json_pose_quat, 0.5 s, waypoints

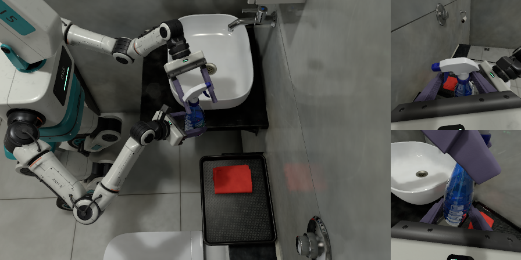R 609 -130 859, 67 46 -59, 57 -82 0, 70. L 626 -143 998, 34 -75 -57, -91 -41 0, 84. Camera 601 -725 1912, 0 47 -88, 100 -3 -2
{"right": {"position": [0.609, -0.130, 0.859], "rotation": [0.135, -0.851, -0.265, -0.433], "gripper": 0.070}, "left": {"position": [0.626, -0.143, 0.998], "rotation": [0.250, 0.745, -0.481, 0.390], "gripper": 0.084}}

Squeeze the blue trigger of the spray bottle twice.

{"right": {"position": [0.609, -0.130, 0.860], "rotation": [0.135, -0.851, -0.265, -0.434], "gripper": 0.062}, "left": {"position": [0.626, -0.143, 0.999], "rotation": [0.250, 0.743, -0.482, 0.391], "gripper": 0.096}}
